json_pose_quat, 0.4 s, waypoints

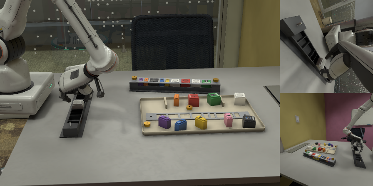R 338 -32 63, -5 60 -80, -100 -8 0, 32, tips 21 29 177, 22 104 178, 9 61 105, -14 57 93, -30 55 84. Base. Camera 717 -1455 741, -8 91 -41, 100 8 -2
{"arm": {"position": [0.338, -0.032, 0.063], "rotation": [0.215, -0.696, 0.643, 0.236], "gripper": 0.032, "thumb": [0.021, 0.029, 0.177], "index": [0.022, 0.104, 0.178], "middle": [0.009, 0.061, 0.105], "ring": [-0.014, 0.057, 0.093], "little": [-0.030, 0.055, 0.084]}, "base": [0.000, 0.000, 0.000]}

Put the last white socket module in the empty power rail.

{"arm": {"position": [0.339, -0.032, 0.125], "gripper": 0.033, "index": [0.022, 0.103, 0.178], "middle": [0.009, 0.062, 0.105], "little": [-0.031, 0.056, 0.084]}}
